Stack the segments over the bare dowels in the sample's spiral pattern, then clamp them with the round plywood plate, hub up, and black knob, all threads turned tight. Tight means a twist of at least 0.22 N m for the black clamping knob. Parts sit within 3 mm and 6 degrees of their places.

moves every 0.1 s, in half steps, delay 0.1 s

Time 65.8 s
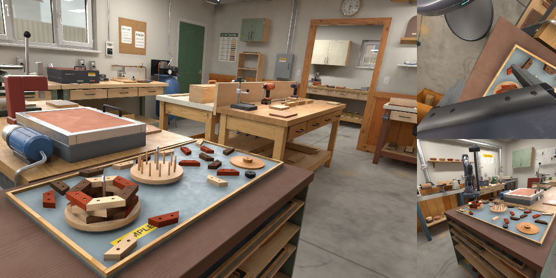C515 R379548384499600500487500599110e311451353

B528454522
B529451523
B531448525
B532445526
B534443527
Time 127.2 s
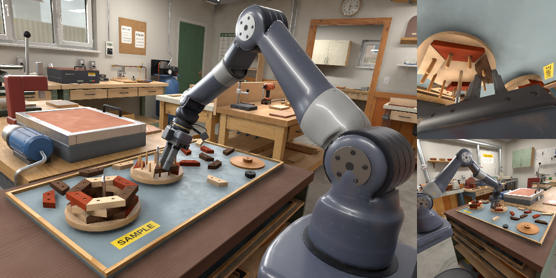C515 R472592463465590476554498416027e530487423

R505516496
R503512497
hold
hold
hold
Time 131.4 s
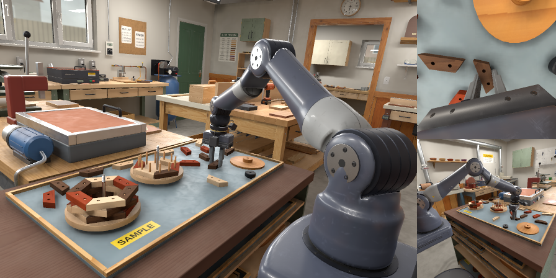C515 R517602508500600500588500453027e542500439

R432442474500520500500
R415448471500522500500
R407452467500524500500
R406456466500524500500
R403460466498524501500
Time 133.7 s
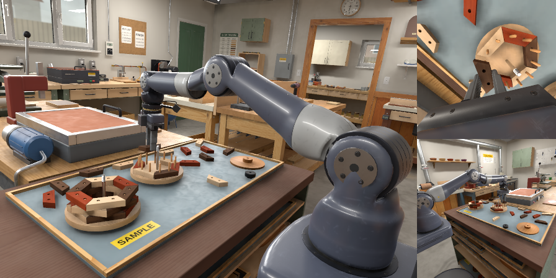C515 R458584490500600500553500415027e514514427

R502510499
R502510499
hold
hold
hold
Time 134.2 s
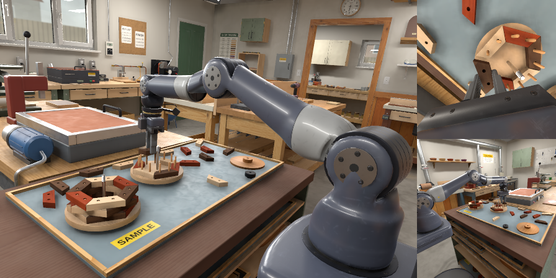C515 R458587490500600500553500415027e514515428

R502510499
R501522502
R501530502
R503530500
R503528500
R502520499
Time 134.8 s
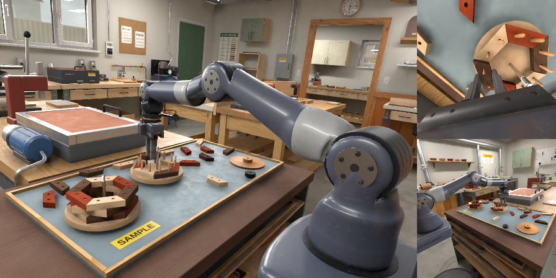C515 R458593490500600500553500415027e513518428

R502514499
R502510499
hold
hold
hold
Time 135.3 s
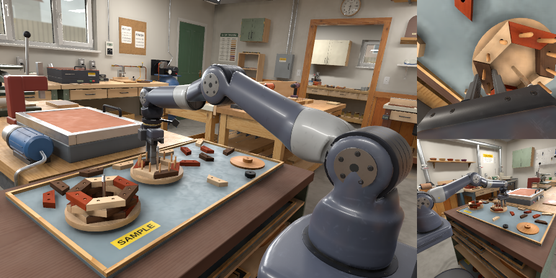C515 R458596490500600500553500415027e513519428

R503498500500500500510
R503498500500500500507
hold
hold
R502478499
R502444499
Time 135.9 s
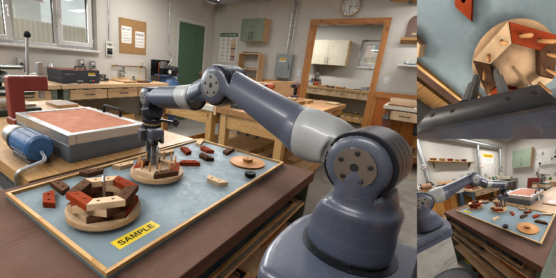C515 R458596490500600500553500415034e513518428

R502414499
R502400499
R497404497501506502500
R490418495503512503500
R478446490504520505540
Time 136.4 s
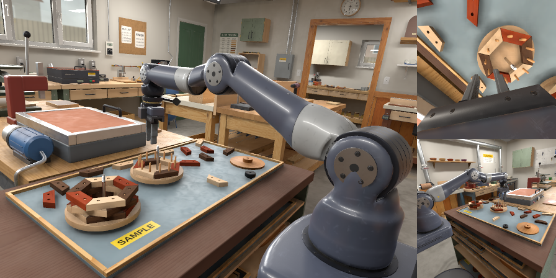C515 R457573490499600501551501414034e514511426

R464480486504530507540
R456504483505534509540
R453516480506534510540
R456518480505534512540
R456518483505534512500
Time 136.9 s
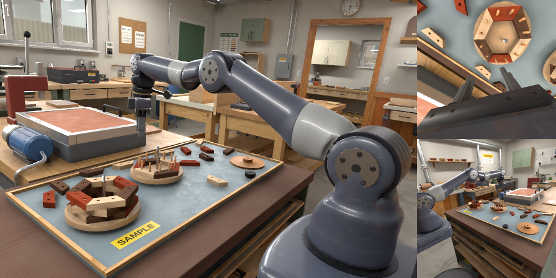C515 R446571486493599507524509403071e510511422

R456522483503534513500
R456524483503534513500
R459522483502532511500
R459524483503532513500
R459524483502534514500
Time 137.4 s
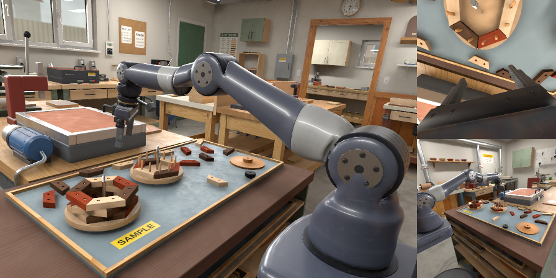C515 R433577482485598514491513401097e506513418

R460524485502534514500
R459526483500534516500
R459526483500532516500
R461528486500532516500
R460530485499532517500
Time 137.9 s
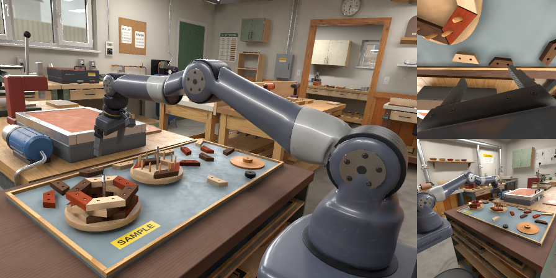C515 R420586477477595522455510411097e501519415

R463530485499532517500
R463530485499532517500
R471528488498526515500
R481528493498520513500
R492524497499514508500
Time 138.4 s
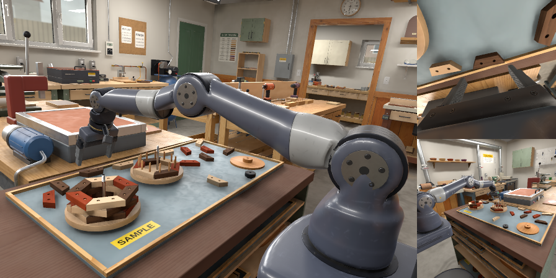C515 R411595474471592527433501426097e497526412

R499516498
R502506499
hold
hold
hold
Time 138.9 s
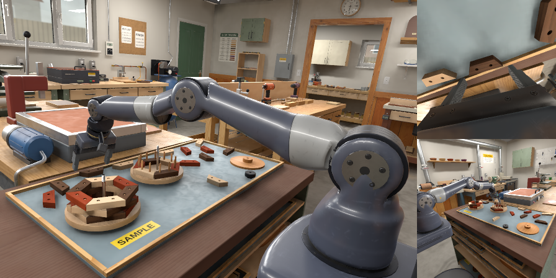C515 R410597474470591528431500428097e497526412

hold
hold
R504498502
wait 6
R503504497
R503512497
R503512497
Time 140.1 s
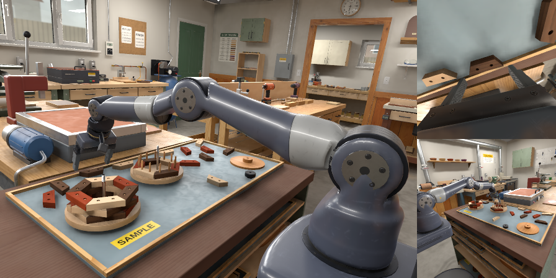C515 R411598474470591528431500428097e497527412

R503510500
R503508500
R503506500
hold
hold
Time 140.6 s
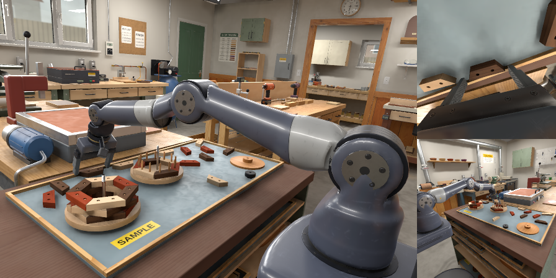C515 R411601474470591528431500428097e497528412

R503498500
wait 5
R502498499500500500460
R502498499500500500460
R503498500500500500460
R503498500500500500460
R503498500500500500490
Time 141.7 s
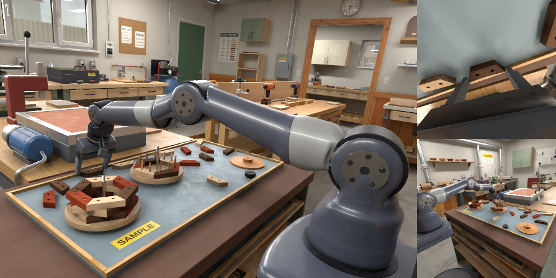C515 R411601474471591528431500428083e497529412

R503498497500500500490
R507482499500498500490
R514452504500496500500
R533436511500492500500
R558440518500488500500
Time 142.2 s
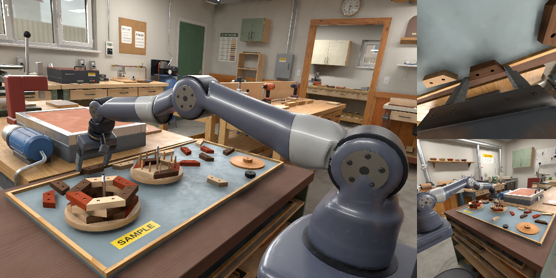C515 R412595475470591528432500426083e499519412

R578448525500484500500
R585456527499484498500
R586460525499484498500
R588464527500484500500
R588468527500484500500
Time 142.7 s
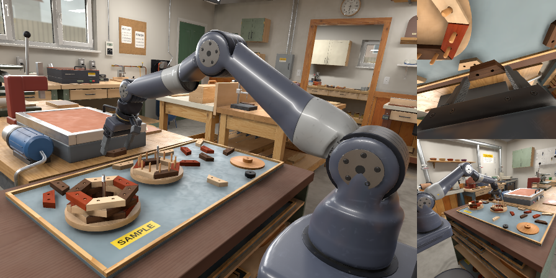C515 R434582481466591523444500417083e514496416

R583478525500486500500
R564494518500488500500
R535512509
R514518504
hold
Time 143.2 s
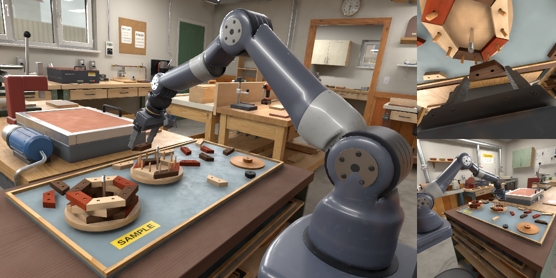C515 R449581486464591519453500412083e522490418

hold
R502498499500498500500
hold
R502498499500500500500
hold
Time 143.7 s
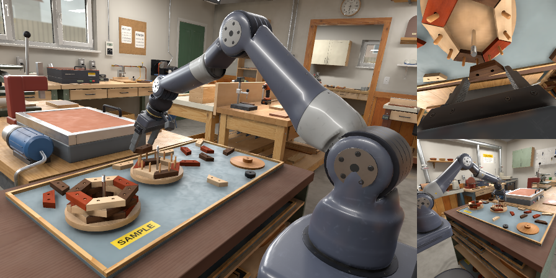C515 R450581486464591519453500412083e522490419

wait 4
R500502500501500502500
R498506501501500504500
R500510500
R503510500
R502510499
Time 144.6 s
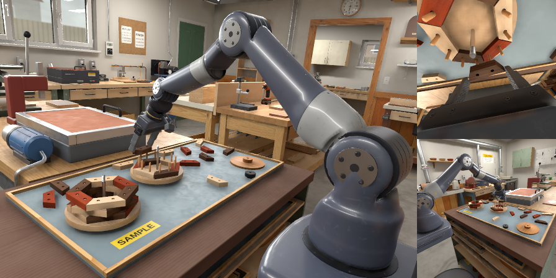C515 R449583486462591519453499412083e521491419

R502510499
R502506499
hold
hold
R500506500
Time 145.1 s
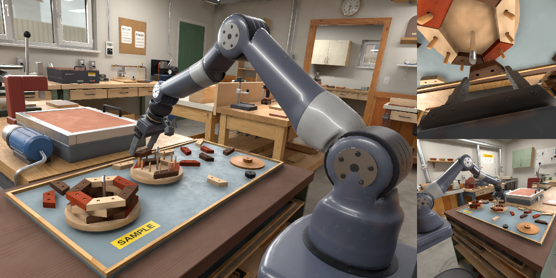C515 R449585486462591519453499412083e521491419

R500514500
R500520500
R502520499
R502518499
R502520499
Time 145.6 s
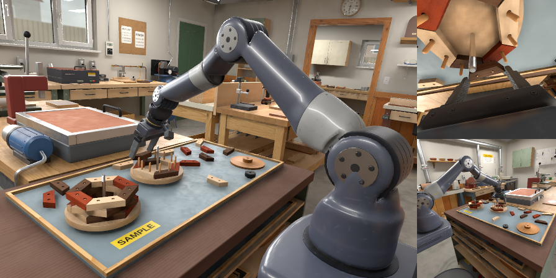C515 R449591486462591519453499412083e520494421

hold
hold
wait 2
R502498499500500500510
R502498499500500500507
hold
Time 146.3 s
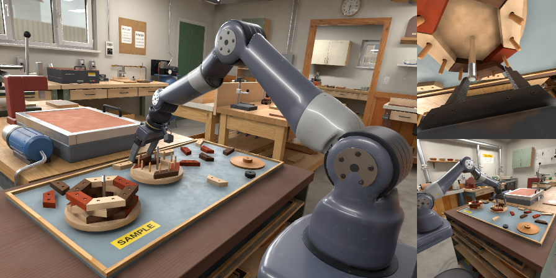C515 R449591486462591519453499412090e520494421

hold
R495486504500504500507
R484466509499508498500
R464470516496514495500
R440498526495524494500
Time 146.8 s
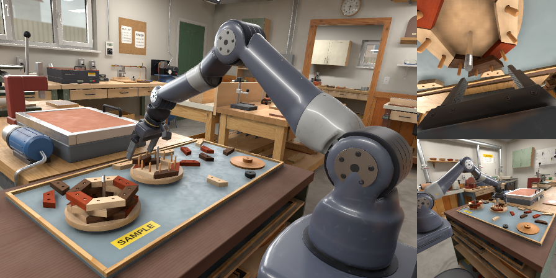C515 R446586488464591520449499414097e518497421

R432526528496528493500
R442538525496526493500
R459536517499520496500
R480528510499512498500
R494518502500506500500
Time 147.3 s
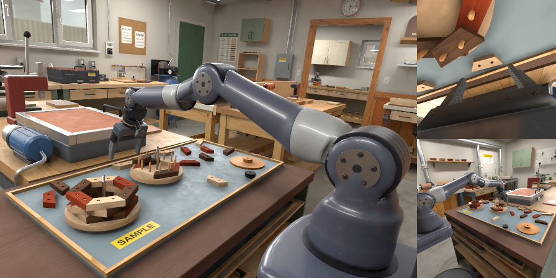C515 R432595494475594523432500427097e507524424

R501512502
R500506500
hold
hold
hold
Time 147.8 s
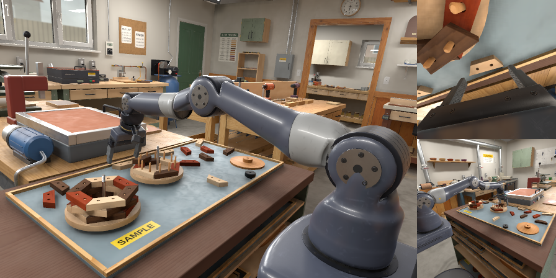C515 R431597494476594524431500428097e506526424

R502504499
R502512499
R502520499
R502524499
R503518500
R503508500
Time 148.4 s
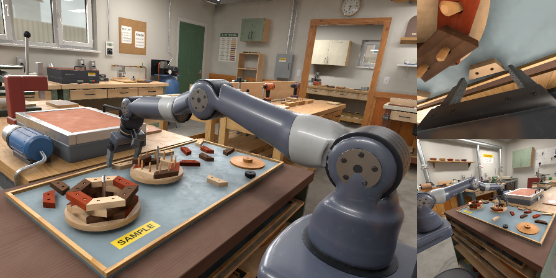C515 R431602494476594524431500428097e506529424

hold
R503500497
hold
R502498499
hold
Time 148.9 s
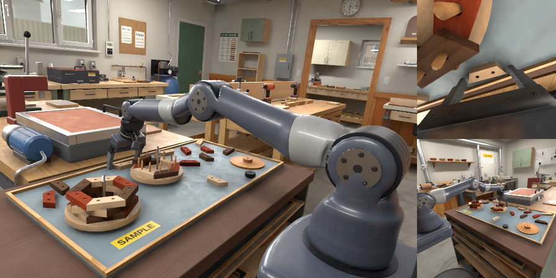C515 R431603494475594524431500428097e506529424

R502498499500498500460
R503498500500498500460
R503498500500500500460
R502498499500500500460
R502498499500500500490
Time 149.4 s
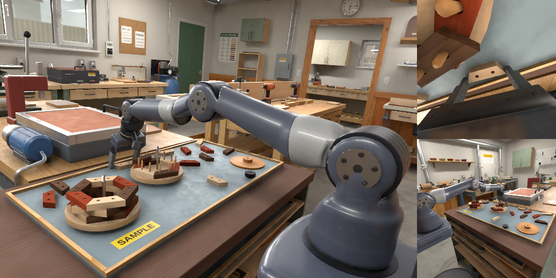C515 R431603494475594523431500427083e506529424

R502498499500500500490
R504496499500498500490
R503478497500490497500
R505456496500478494500
R511446491499460487500
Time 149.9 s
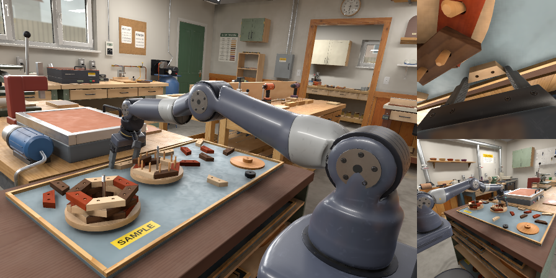C515 R431600494476594522435501424083e506528424

R518446484500444482500
R524448476498434480500
R530446471497428481500
R536452465495424486500
R541462461494426487500
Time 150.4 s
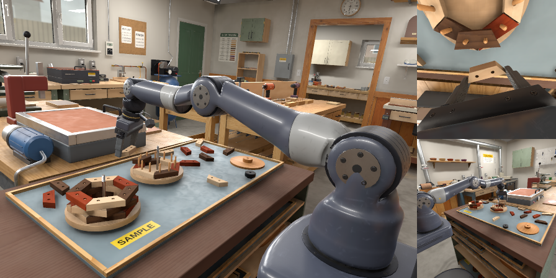C515 R436586488482598508489506401083e508521425

R545468458494424490500
R547474453492424491500
R551480452490424495500
R553486451489424496500
R553490451489424499500
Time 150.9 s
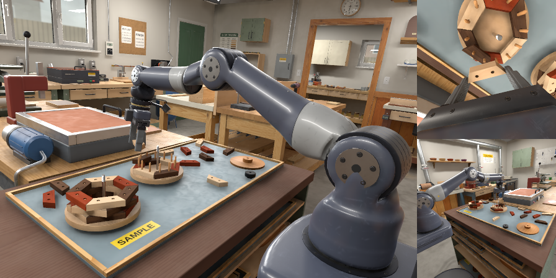C515 R448579476489599490558498418083e514505422

R551494449487424503500
R551498449484424506500
R551504452485426508500
R547510456485432510500
R539514463487442509500
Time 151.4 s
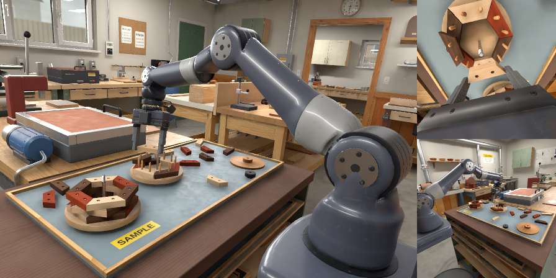C515 R462579463498596472597496476083e518495420

R527520476490460506500
R514522488494476505500
R506516495497490503500
hold
R502498499500500500500
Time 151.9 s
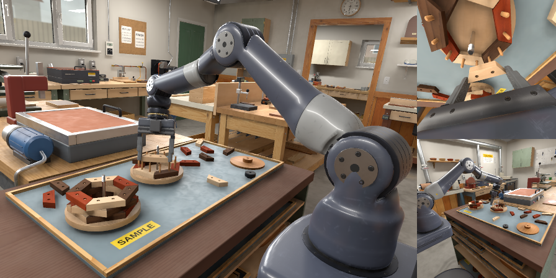C515 R466583458501594465600500503083e519496421

hold
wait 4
R502502499500498500500
R502506499
R502508499500498500500
R502508499
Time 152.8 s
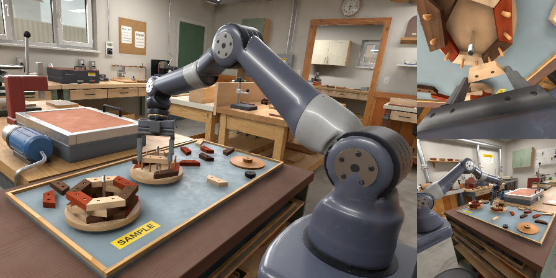C515 R466585458502594465600500504083e518497421

R502510499
R502512499
hold
hold
hold
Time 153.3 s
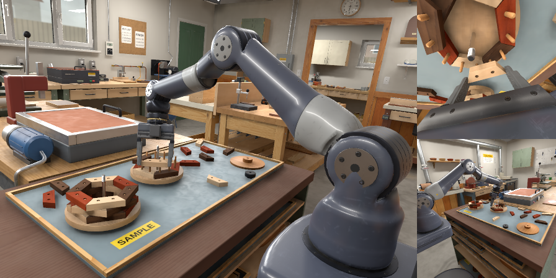C515 R466587458502594465600500505083e518498421

R502506499
R503514497
R503520497
R502520499
R502518499
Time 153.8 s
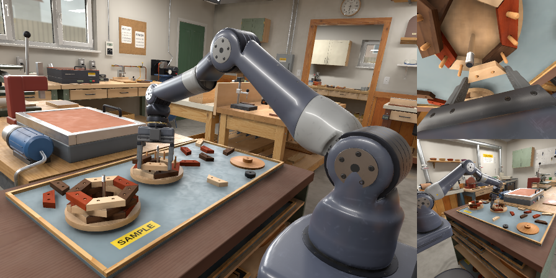C515 R466592458502594465600500505083e517499422

R502512499
hold
hold
R502502499500500500510
R502502499500500500507
hold
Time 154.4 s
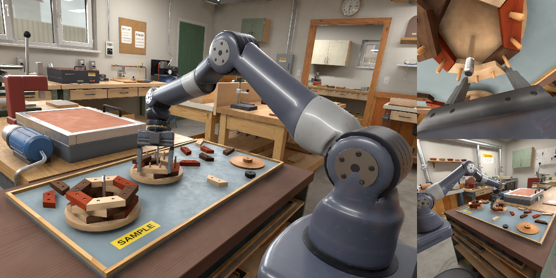C515 R466593458502594465600500505088e517500422

hold
R502492499
R503466500502504499500
R503438503503512497460
R506428510506522495500
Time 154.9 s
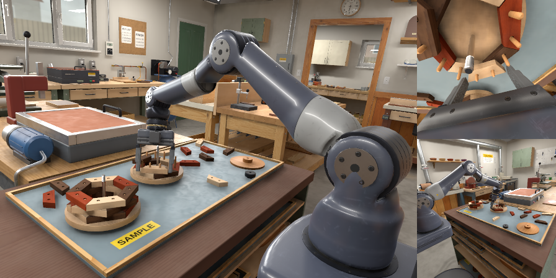C515 R466588458502594466600499502086e518497421

R512434519508530491500
R518446532509534489500
R523456544509536489500
R527468551508534491500
R529478557509534492500
